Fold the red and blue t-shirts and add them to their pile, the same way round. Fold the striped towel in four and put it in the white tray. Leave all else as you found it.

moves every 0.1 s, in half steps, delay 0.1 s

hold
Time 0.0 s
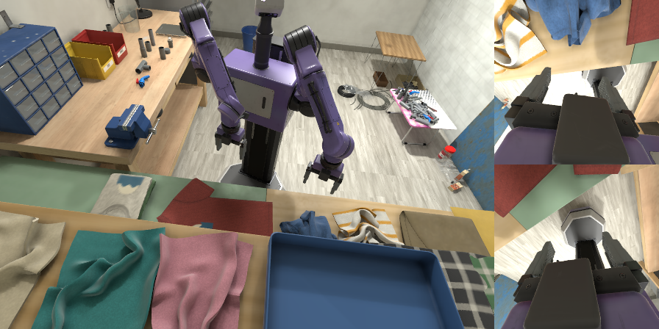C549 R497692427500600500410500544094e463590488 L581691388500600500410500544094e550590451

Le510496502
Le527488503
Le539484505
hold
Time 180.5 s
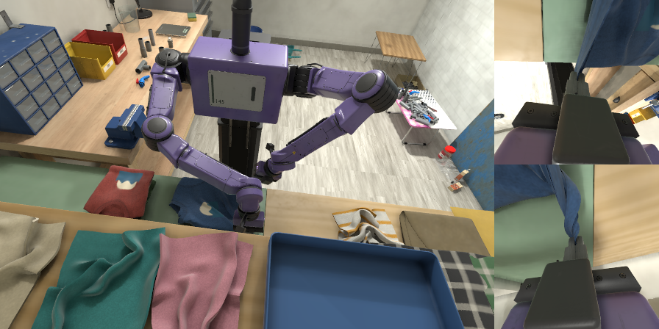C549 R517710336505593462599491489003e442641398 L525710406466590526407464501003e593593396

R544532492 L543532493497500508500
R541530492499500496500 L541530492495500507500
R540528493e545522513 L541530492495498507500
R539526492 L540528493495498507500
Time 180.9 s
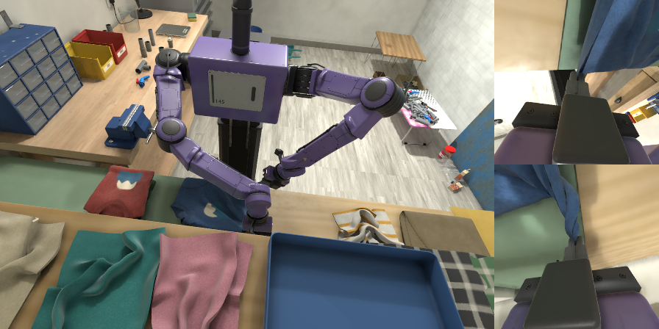C549 R524716335506592462599489489003e451644399 L532716404461589524408460502003e601599398

R539526492497500497500 L538526495497498508500
R537522493497500497500 L537524493
R533520494 L533520494497498506500
R527516494 L527516497497498506500e538526527
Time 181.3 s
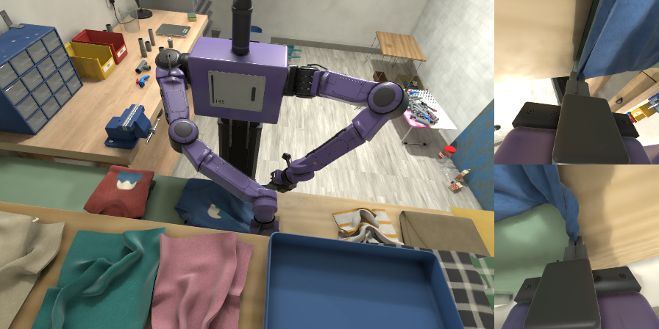C549 R531720334508592462599487489003e460647402 L539720403457588522410456502003e610604402

R517510495499500499500 L520512498e533522524
R511506498
R504502499499500499500
hold
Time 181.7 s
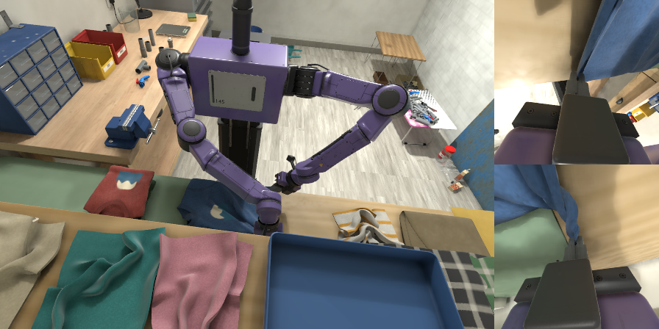C549 R534722333508592461598487489003e466648404 L542722403455587520411454502003e616608406

hold
hold
hold
R500502500500500500525 L500500500500500500525
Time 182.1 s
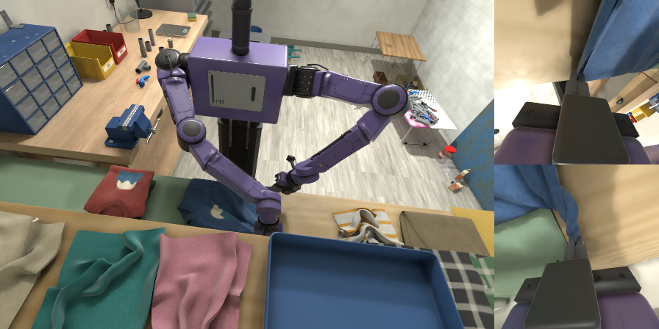C549 R534722333508592461598486489003e466648404 L542722403455587521411454502003e616608406

hold
hold
R500500500
hold
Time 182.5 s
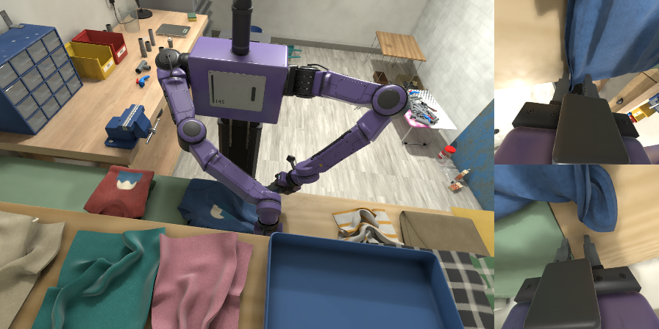C549 R534723333508592461598486489028e466648404 L542723403455587521411454502028e616608406

hold
hold
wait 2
R500488503 L506490500499500499500
R501478504501500499504 L510480499499502496504
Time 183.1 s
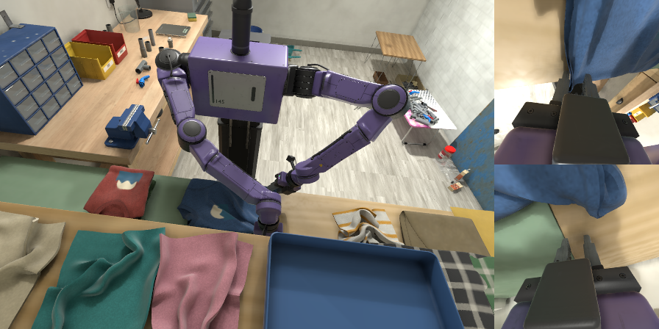C549 R534723333508592461598486489028e466648404 L542723403455587521411454502028e616608406

R498464507503500500500 L516468496498502491500
R498454510504500499503e475486488 L517460495498504489500
R498448513504500499500 L517456495499504487500
R496448517506504497500 L514454495499508487505
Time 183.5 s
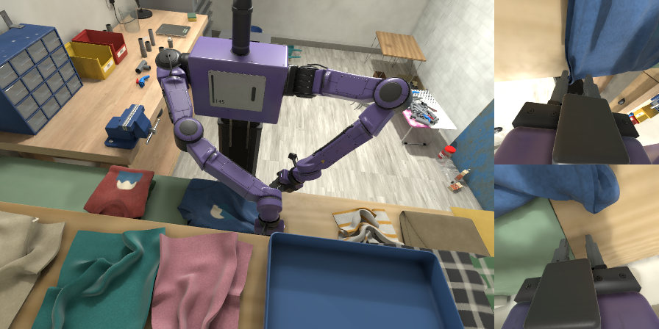C549 R534717334509592462598486489035e463646402 L544718402459589520410458503032e615602408

R488450519507516496500 L509456492493518490500
R479450522512530492505 L503458489488528492503e494466514
R463450525513538491500 L499460484483536494500
R449450530515542489503e437482484 L497460481485540495503
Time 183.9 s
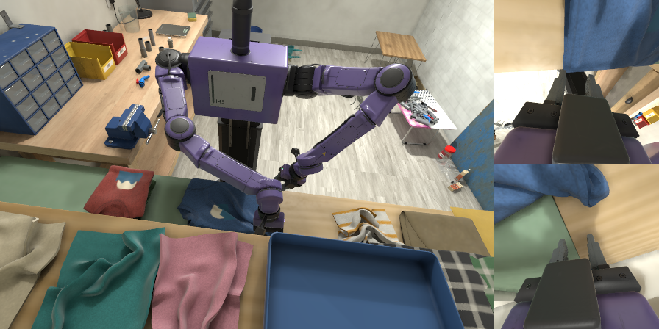C549 R532709337508593466597484480040e457642400 L546710401466592520408464513040e614595411

R435450535515542489500 L497460479485540495500
R425450539515542489503 L497460476485540495500
R419452542515542489500e410474493 L496462474483540496500
R414454543516544491500e407476501 L494464473483540496505
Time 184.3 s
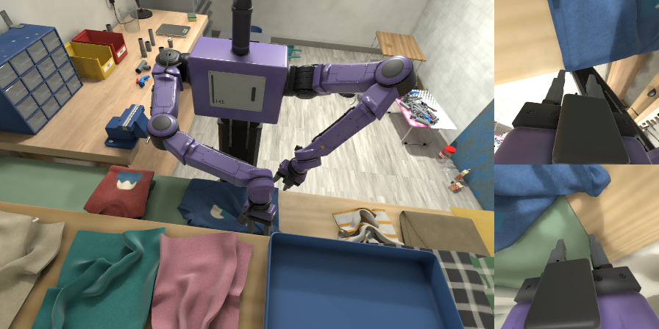C549 R522700343507595471588480456046e444638397 L546703397474595518413469537043e613591413

R414458543516544491500 L494464473483540496500
R416462544516544491505 L493466471483540494503
R420466543515542492500 L493466471483538494500
R424470545515542492500e426472516 L491468473485538495500
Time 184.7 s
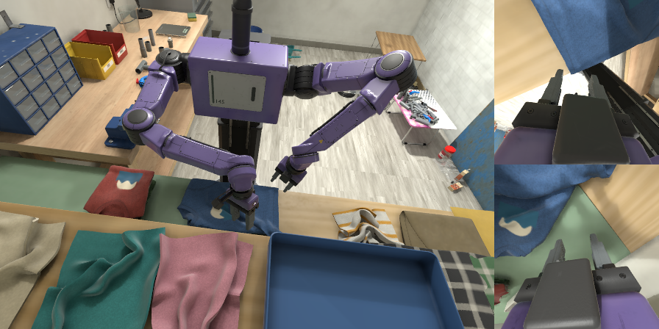C549 R506691351506597478570480431051e425632398 L545696392481597513426477563051e611587414

R429472543514544495500e431474519 L488468475487538495500
R433474542513544496504e440478520 L487470477490538495504
R434476541513544499500 L481470476492536494500
R436478542513546499500 L477470478492536494500
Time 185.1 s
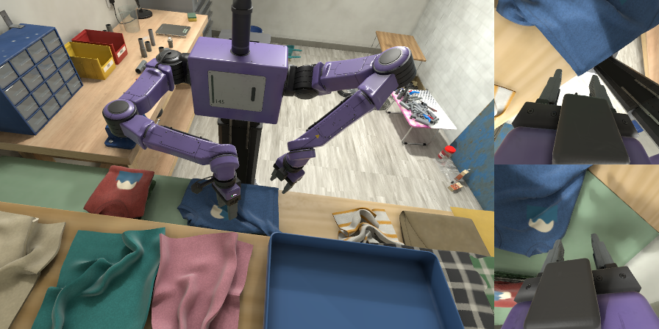C549 R495687357505598483552482417055e416629401 L543691388486598510439483578055e609585414

R436480545513546499500 L471470477492536494500e474490483
R437480547513546499505 L467472479492536494504e473492482
R437480547513544499500 L464474479492536494500
R437482547511544501500 L461474478492536494503
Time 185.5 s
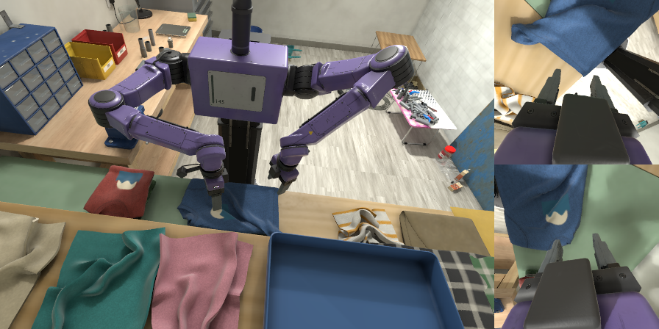C549 R485683365502599488528488405060e406623405 L539686384491599508457489590059e605584411

R437486547511544501500e447476537 L459474478492536494500
R438488548513544499504e453482537 L456474478492534494500
R443490547513542499500e456484538 L457478480492532494500
R450492543511538501500e457488536 L460480483493530495500
